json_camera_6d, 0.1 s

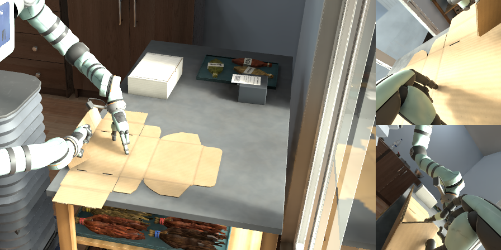R -320 61 1647, 17 40 90, 29 -89 34, 27, tips 13 12 90, 13 67 91, 5 37 62. L -225 68 1751, -4 86 50, -55 -44 71, 57, tips 14 9 102, 13 -85 105, 5 -36 63. Base. Camera 982, 4 -86 -51
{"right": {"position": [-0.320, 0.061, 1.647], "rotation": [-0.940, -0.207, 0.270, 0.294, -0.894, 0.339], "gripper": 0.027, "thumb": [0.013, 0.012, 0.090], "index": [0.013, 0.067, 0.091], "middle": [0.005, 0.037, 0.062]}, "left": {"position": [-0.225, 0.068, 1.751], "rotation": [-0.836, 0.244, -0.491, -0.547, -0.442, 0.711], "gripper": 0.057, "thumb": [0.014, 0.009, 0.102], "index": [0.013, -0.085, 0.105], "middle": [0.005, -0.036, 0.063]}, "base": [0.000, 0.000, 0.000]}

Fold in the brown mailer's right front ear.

{"right": {"position": [-0.333, 0.054, 1.662], "rotation": [-0.940, -0.208, 0.269, 0.294, -0.894, 0.337], "gripper": 0.027, "thumb": [0.013, 0.012, 0.090], "index": [0.013, 0.067, 0.092], "middle": [0.006, 0.037, 0.062]}, "left": {"position": [-0.226, 0.074, 1.757], "rotation": [-0.834, 0.247, -0.493, -0.549, -0.452, 0.703], "gripper": 0.042, "thumb": [0.016, 0.007, 0.103], "index": [0.014, -0.074, 0.107], "middle": [0.005, -0.036, 0.063]}, "base": [0.000, 0.000, 0.000]}
